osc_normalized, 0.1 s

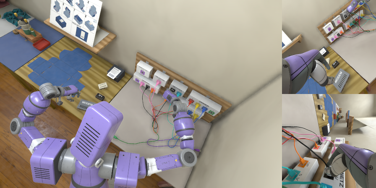R 624 -423 229, 71 -34 -62, 44 90 0, 0, tips 16 35 125, 16 55 125, 6 44 70, -10 41 62. L 458 220 264, 0 -1 -100, -82 57 -1, 15, tips 15 -25 124, 15 -68 125, 6 -43 75, -10 -40 67. Base. Camera -22 -173 1251, 51 -3 -86, 11 -99 10

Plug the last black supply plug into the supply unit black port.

[0.002, 0.002, 0.004, 0.000, 0.000, 0.000, 0.99, 0.000, 0.000, 0.000, 0.000, 0.000, 0.000, 0.000, 0.000, 0.000, 0.000, 0.000, 0.000, 0.000, 0.000, 0.000, 0.000, 0.000, 0.000, 0.67, 0.000, 0.000, 0.000, 0.000, 0.000, 0.000, 0.000, 0.000, 0.000, 0.000, 0.000, 0.000, 0.000, 0.000, 0.000]
